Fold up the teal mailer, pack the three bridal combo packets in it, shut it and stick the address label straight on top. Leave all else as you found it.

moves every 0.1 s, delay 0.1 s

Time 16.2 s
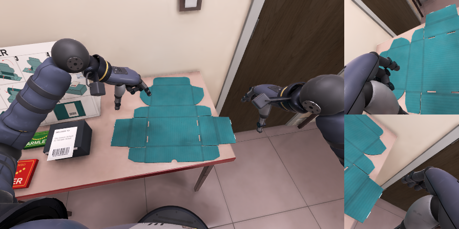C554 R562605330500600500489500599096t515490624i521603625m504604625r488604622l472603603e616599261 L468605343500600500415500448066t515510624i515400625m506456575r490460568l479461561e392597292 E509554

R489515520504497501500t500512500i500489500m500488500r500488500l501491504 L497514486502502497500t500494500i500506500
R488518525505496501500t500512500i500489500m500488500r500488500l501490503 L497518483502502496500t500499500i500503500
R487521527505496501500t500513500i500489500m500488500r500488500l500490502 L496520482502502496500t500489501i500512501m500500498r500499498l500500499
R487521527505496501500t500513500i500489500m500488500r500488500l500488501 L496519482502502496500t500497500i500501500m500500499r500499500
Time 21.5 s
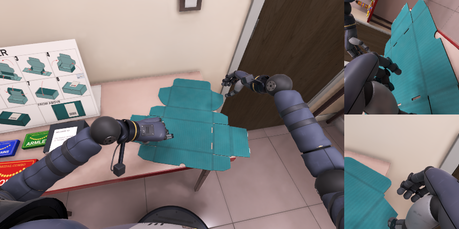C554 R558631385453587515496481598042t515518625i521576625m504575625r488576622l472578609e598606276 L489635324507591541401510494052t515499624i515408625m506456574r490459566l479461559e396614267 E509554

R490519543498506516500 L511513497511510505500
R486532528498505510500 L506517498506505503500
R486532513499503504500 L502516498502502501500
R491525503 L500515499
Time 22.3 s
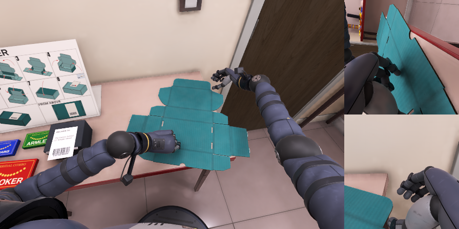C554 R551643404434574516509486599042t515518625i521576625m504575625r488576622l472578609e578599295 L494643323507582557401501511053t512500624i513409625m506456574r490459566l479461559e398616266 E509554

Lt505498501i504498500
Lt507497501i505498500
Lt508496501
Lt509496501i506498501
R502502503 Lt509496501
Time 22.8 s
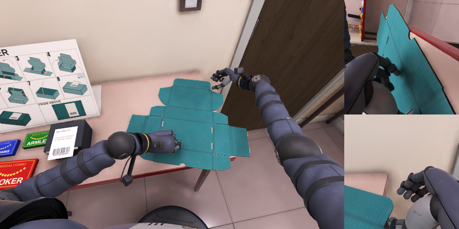C554 R551643404434574516509486599042t515518625i521576625m504575625r488576622l472578609e578599295 L494643323507582557401501511053t511501624i512409625m506456574r490459566l479461559e398616266 E509554

Lt510495501i506498501
Lt510495501i506497501
Lt511495501
Lt511494501i506497501
Lt511494501i506497500
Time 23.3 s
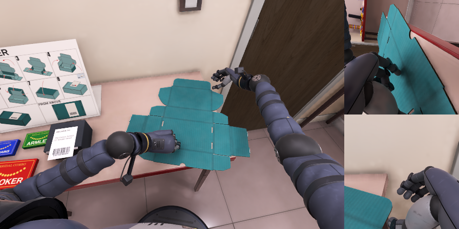C554 R552643405434574516509486599042t515518625i521576625m504575625r488576622l472578609e578599296 L495643323508582557401501511053t512500624i514409626m506456574r490459566l479461559e398616266 E509554

R501508501 Lt506494501i503501500
R500517501 Lt504488501i502509501m500500498r500500498l500500499
R490518503 L500513501t503480500i502517500m500500497r500500497l500500497
R480513505 Lt504482501i502514501m500500497
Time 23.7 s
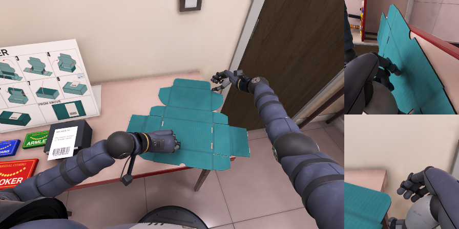C554 R551647405434574516509486599042t515518625i521576625m504575625r488576622l472578609e576598296 L495643323508582557401501511051t511499624i513410626m506456573r490459565l479461559e398616266 E509554

R482499505 Lt505489501i503510501m500500497r500500497l501500497
R490483504498500500500 Lt506498501i503506501m500500497r500500497
R495472502496501499500 L497511502t505498500i503506500m500500497l501499498
R494468500494501499500t502499500 Lt505500500i503504500m500500497r500500497l500499498
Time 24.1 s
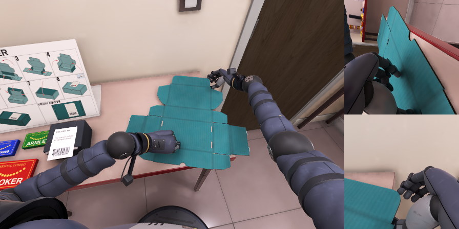C554 R545644406434574515509488599041t513519624i521576625m504575625r488576622l472578609e574598297 L495643323508582557401502511041t510490625i512412626m506456569r490460561l479461555e398616266 E509554

R494463496493500499500 Lt505501500i503503500r499499498
R495457493492500499500t503499500e520491499 Li503502500r499499499l499500500
R496452486492500498500e524491497 Lt505502500i503501500m500500502r500499501l500500502
R495449479493499496500t504499500e524491496 Lm500500503r500500502
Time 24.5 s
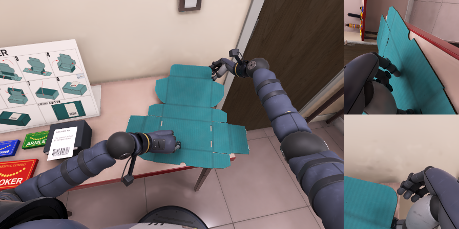C554 R543627403436577508509497600041t514519624i521576625m504575625r488576622l472578609e581597296 L495643323507582557401501510041t510490624i512411625m506456567r490459560l478460554e398616265 E509554

R494451470493499495500 Lt505503501i503501501m500500503r500500503l501500502
R492452464494498495500 Lt505503501m500500502l500501502
R491457457494498495500 Lm500500502r500501502
R490462452494497494500t504499500 Lt505504500l500500502
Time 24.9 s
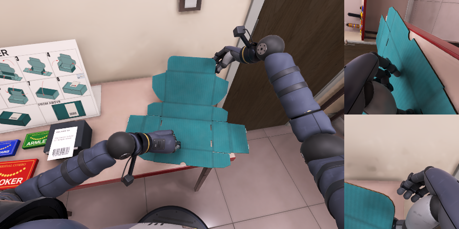C554 R541607388442581500508505600042t514518624i521576625m504575625r488576622l472578609e591594293 L495643323507582557401501510041t510490624i512411625m506456570r490459563l478461557e398616265 E509554

R489470448496495495500 Lm500500502r500500501
R487476444499492496500 Lr500500501
R486485441501489496500t504499501
R486492439502487497500
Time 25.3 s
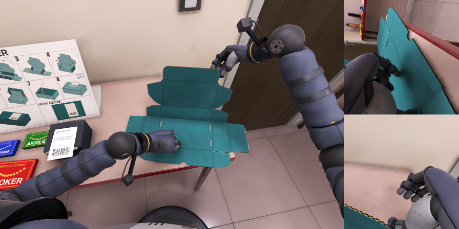C554 R537595365449586494500507600042t516518624i521576625m504575625r488576622l472578609e599594287 L495643323507582557401501510042t511491624i512411625m506456573r490460564l478460558e398616265 E509554

R487501440503487497500e520507474
R488508442503488497500t500499500
R489514447502489498500t499499500
R489518453502489498500
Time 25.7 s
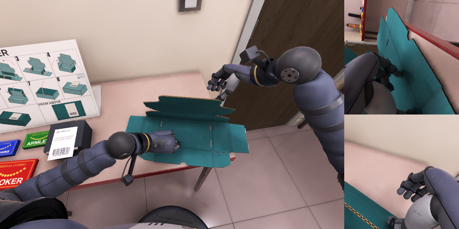C554 R532596339455589490483503599042t518519625i521576625m504575625r488576622l472578609e608597277 L495643323507582557401501510042t511490624i512411625m506456573r490460564l478460558e398616265 E509554

R491521460502491498500t498498500
R493522467502493499500
R495522473
R496520478500498500500t499498500
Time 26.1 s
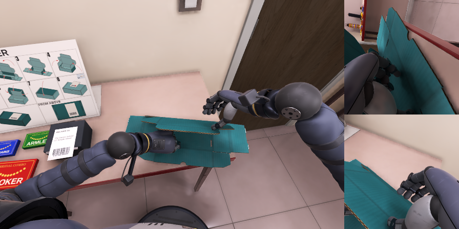C554 R529605322458590488472499596042t516519625i521576625m504575625r488576622l472578609e612601265 L495643323507582557401501510042t510490624i512411625m506456573r490460564l478460558e398616265 E509554

R499511490t499498500
R502500502
R508488518499501500500t499495500
R515478529499503500500
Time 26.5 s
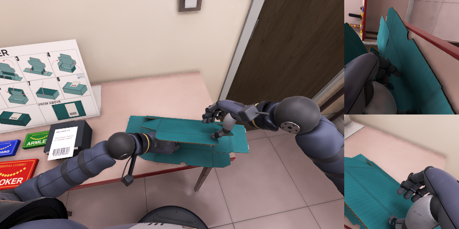C554 R529607319458590488471500596041t516519624i521576625m504575625r488576622l472578609e614603259 L495643323507581558401501510042t510490624i512411625m506456573r490460564l479460558e398616265 E509554

R528479527498504501500
R537487517498503501500t499498500
R530494508t499499500
R513498503500501500500t500501500i500499500
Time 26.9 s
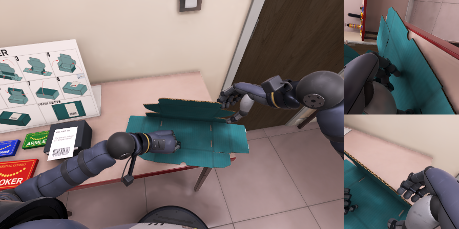C554 R541600328457589488476502597045t515516624i521576625m504575625r488576622l472578609e617597262 L495643323507582557401501510042t510490624i512411625m506456573r490460564l478460558e398616265 E509554

Rt500502500
hold
hold
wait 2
R498501501
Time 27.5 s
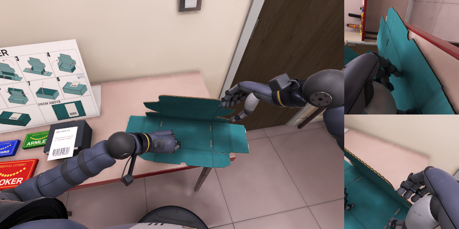C554 R542599328457589488476501597043t515518624i521575625m504576625r488576622l472578609e619596260 L495643323507582557401501510042t510490624i512411625m506456573r490460564l478460558e398616265 E509554

hold
hold
hold
R499497502e499498500 L497507500e502499498
R499490502i501501500e499490500 L497500500e502491498
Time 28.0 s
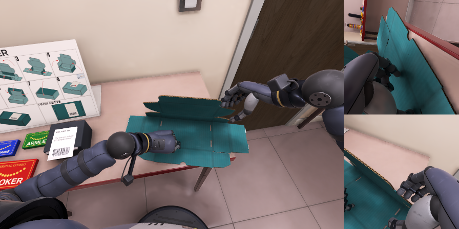C554 R542599328457589488476501597042t515518624i521575625m504575625r488576622l472578609e619596260 L495643323507582557401501510042t510491624i512411625m506456573r490460564l478460558e398616265 E509554

R499481501e500481500 L498490500e501482500
R499475500e500476501 L498479500i502500500r500500501e500477502
R500473499e500476502 L500473500t500506500i500496500m500500502r500500502l500500501e500477503
R501475500e500477501 L500475500i500496500e501478502
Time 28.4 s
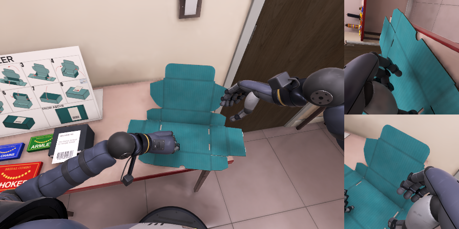C554 R542598328457589488476502597043t515518624i522576625m504575625r488576622l472578609e619597261 L494645323506583556401500511045t515494624i515412625m506456573r490460565l478460558e399618264 E509554

R501478500i499500500e500478500 L500478500t500504500e500479501
R500482500e500480498 L500481500l501501501e500480499
R500487500e500482495 L500486500e501480498
hold
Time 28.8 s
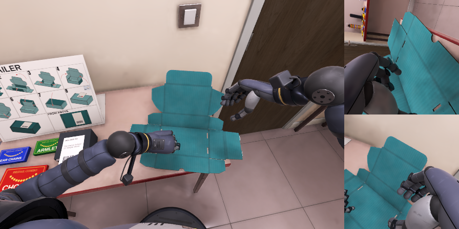C554 R542598328456589488476502597043t515518624i521576625m504575625r488576622l472578609e619596261 L494645323506583556401500511051t515498624i515408625m506456574r490460566l479461560e398618265 E509554

hold
hold
hold
hold
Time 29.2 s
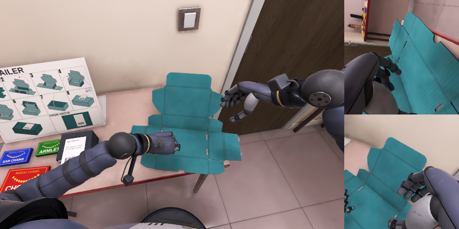C554 R542600328457589488476502597043t515518624i521576625m504575625r488576622l472578609e619596260 L494646323506583556401500511051t515498624i515408625m506456575r490460566l479461560e399617264 E509554

R497513494501502498500 L502503505495499500500
R495529488501504495500 L504506511490497500500
R494545483501506492500 L506510517485496501500
R493553482502507490500 L508513521481495501500
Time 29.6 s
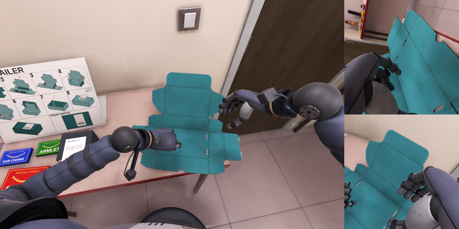C554 R541608325461591490480502598043t515518624i521576625m504575625r488576622l472578609e619598257 L495648326504588548400501508051t515498624i515408625m506456575r490460566l479461560e401617268 E509554

R491557480502507490500 L508513523479495501500
R491557478502507490500 L508514522480495501500
R491556477504507489500 L508518521481495500500
R490553476508507487500 L507523518483495500500
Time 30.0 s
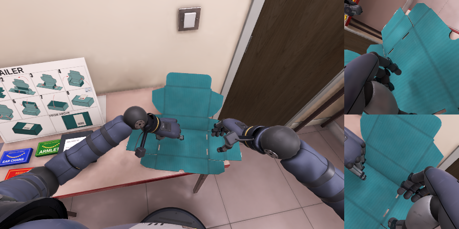C554 R538632316474596497491501600043t515518624i521576625m504575625r488576622l472578609e615606246 L498655334500598520400500501051t515498624i515408625m506456575r490460566l479461560e410618279 E509554

R489542476516504486500 L504523511489497500500
R488528477522501486500 L501520504
R487517477526500486500 L499513500
R488513479528499486500e483508456
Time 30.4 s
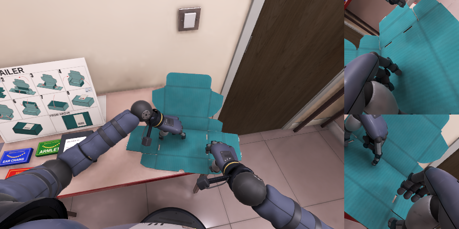C554 R534648308493597521494478597043t515518624i521576625m504575625r488576622l472578609e607615231 L500661338501600507400501497052t515500624i515409626m506456575r490460566l479461560e417619285 E509554

R489514482527498486500e485504461 Lt500498501i500498500
R490515485526498487500e486503468
R492519488520498490500
R495522493512498494500 L497513500500500501500t500497501i501497500
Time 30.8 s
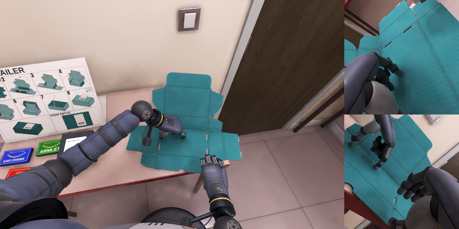C554 R530653301508584553486448584043t515518624i521576625m504575625r488576622l472578609e600618214 L501661338501600507400501497052t515500624i515410626m506456575r490460566l479461560e417619286 E509554

R498516500506499497500
R500507503 Lt500497500i501497499
R501501503 Li500496500
Li500496500
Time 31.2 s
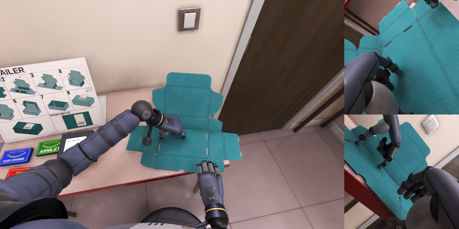C554 R529659299511577563481439577043t515518624i521576625m504575625r488576622l472578609e597619211 L500661338500600507400500497052t516500624i515409625m506456575r490460566l479461560e417619286 E509554

hold
Lt499497500
Li500496499
R502500503
Lt499496501
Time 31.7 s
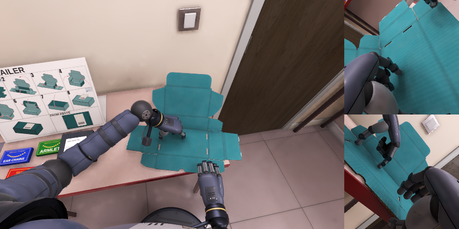C554 R529659299511577563481440577043t515518624i521576625m504575625r488576622l472578609e598618212 L500661338500600507400501497052t515499624i515408625m506456575r490460566l479461560e417619286 E509554

R501500503
hold
hold
R501509508500498500500
R502516515500495500500
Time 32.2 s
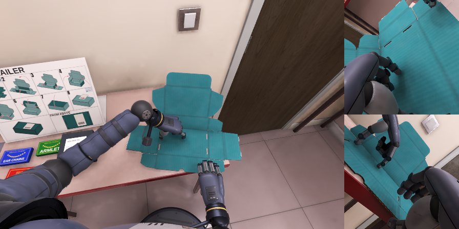C554 R529658299511577563481440577043t515518624i521576625m504575625r488576622l472578609e598618212 L500661338500600507400500497052t515499624i515408625m506456575r490460566l479461560e417619286 E509554

R503513520
R503506521 Li500496500
R501496514499499500500
R500488507498498500500
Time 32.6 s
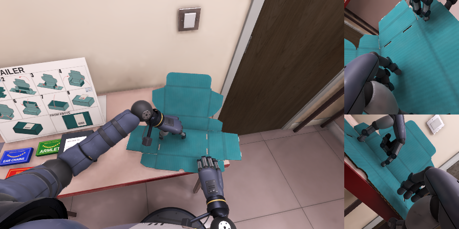C554 R530663306508577564478439576043t515518624i521576625m504575625r488576622l472578609e598619216 L500661338500600507400500497052t515499624i515408625m506456575r490460566l479461560e417619286 E509554

R500484504496496500500
R500482507494494501500t500502500e516492512 Lt499496500
R499480511491491501500 Li500498500
R497478517487488500500t499505500
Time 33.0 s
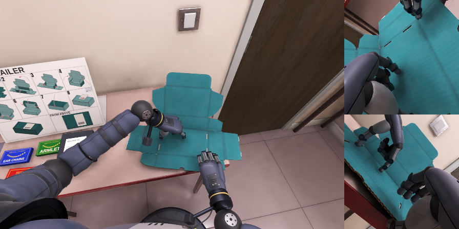C554 R530658308506579561474442578045t515515624i521576625m504575625r488576622l472578609e602617219 L500661338500600507400500497053t515499624i515406625m506456575r490460566l479461560e417619286 E509554

R496480522484485500500t499507500 Li501499500
R495484527482484500500
R495490531481484498500t501510499 Li501500500
R495495532481484497500t501512499
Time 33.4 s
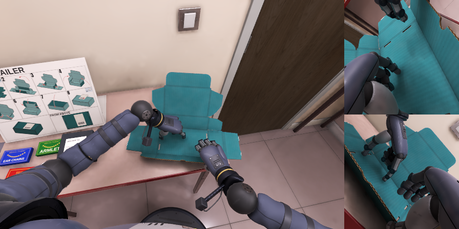C554 R528650315495591541458460581049t514512625i521576625m504575625r488576622l472578609e611611236 L500661339500600508400500496053t515499624i514406625m506456575r490460566l479461560e417619286 E509554

R496501531482486497500t500513499 Li502501500
R498505528485489498500t500513498 Lt499495501i502502500
R499508523489492498500t499513498
R500509519492494499500e498486526 Li503503501
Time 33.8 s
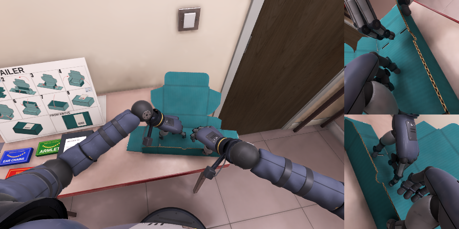C554 R526650325493598516440483578045t516516625i521576625m504575625r488576622l472578609e614602259 L500661339499600508400500496053t515499624i514405625m506456575r490460566l479461560e417619286 E509554

R500506513495497500500t499510499 Li503504501
R500503505499500500500t499510499
R499498492505505501500 Li503505501
R501494480512509502500t498507499
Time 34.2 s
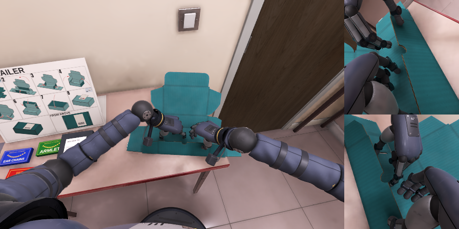C554 R526651329493599509436489576040t516520624i521576625m504575625r488576622l472578609e614598266 L500661339499600508400500496053t515499624i515405625m506456575r490460566l479461560e417619286 E509554

R508496473517513502500 L497513498
R516500470519516503500t499502499 Li502505502
R519504475510516506500t498499500
R520509486493513511500t499497500 Li501506501
